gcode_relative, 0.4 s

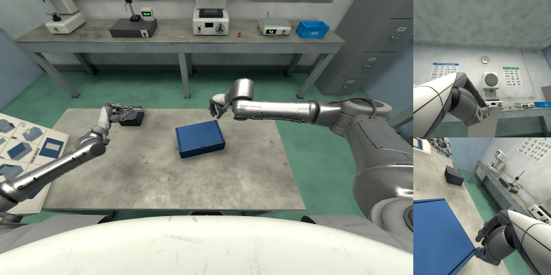R 620 -50 148, 0 0 -100, 77 64 0, 11, tips 16 37 134, 26 64 136, 7 64 135, -11 43 72. L 616 375 194, 69 -61 -39, -61 -19 -77, 0, tips 17 -42 133, 18 -54 135, 7 -48 68, -11 -46 61. Base. Head 0 56. Camera 126 2 677, 56 0 -83, 0 -100 0

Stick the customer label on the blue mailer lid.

T1 G91 G1 X0.0 Y0.0 Z0.0 A0.0 B0.0 C0.0 S10.8
T2 G91 G1 X-16.3 Y-87.4 Z1.8 A0.0 B0.0 C2.8 S0.0
T2 M100 (thumb) 0.1 -2.1 -1.2
T2 M100 (index) 0.9 2.1 -1.6
T2 M100 (ring) 0.0 -1.0 0.1
